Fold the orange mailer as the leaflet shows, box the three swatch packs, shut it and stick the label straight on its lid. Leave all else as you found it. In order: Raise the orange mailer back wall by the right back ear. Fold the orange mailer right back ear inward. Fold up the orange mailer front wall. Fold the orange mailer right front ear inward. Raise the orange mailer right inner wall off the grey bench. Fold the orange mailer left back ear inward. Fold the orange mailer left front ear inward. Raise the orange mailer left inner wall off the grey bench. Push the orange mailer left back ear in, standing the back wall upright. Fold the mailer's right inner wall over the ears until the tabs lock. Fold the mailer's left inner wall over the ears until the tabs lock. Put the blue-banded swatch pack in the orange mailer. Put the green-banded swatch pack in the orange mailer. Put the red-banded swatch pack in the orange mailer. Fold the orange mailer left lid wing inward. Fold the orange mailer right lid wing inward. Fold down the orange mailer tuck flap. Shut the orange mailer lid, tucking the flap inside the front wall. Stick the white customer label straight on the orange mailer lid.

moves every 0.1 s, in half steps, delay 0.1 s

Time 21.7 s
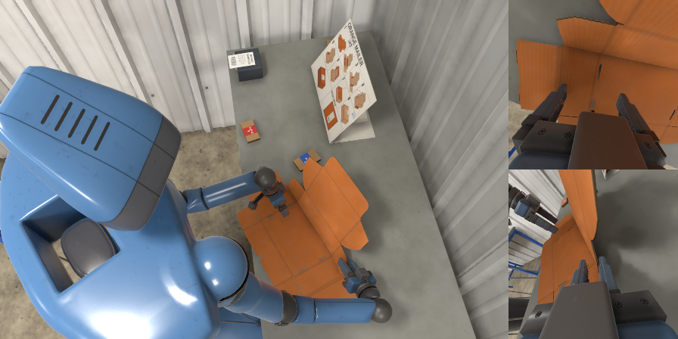C562 R545890364467545583591537516031e488839315 L492894419516599504546496411094e404844403

L541542440503500503500
L523540464
R497500497 L507534486
R483502492497498497500 L497528497
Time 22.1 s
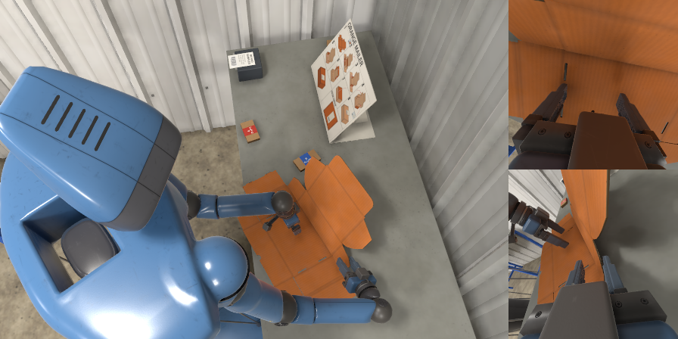C562 R545890364467545583591537516036e488839315 L501902406513599510546503411094e413842401

R468502488493498494500 L495522498
R459500487492496491500 L493524499
R457494493489494490500
R458492503484492488500
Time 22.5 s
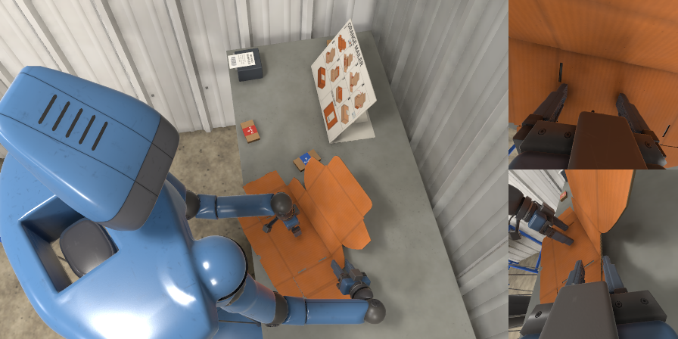C562 R538890362468550581593534516037e480841314 L501905405515599508546500411093e413842401

R459490511482490484500
R461490520482490484500
R465492529482492484500
R471496534481492482500
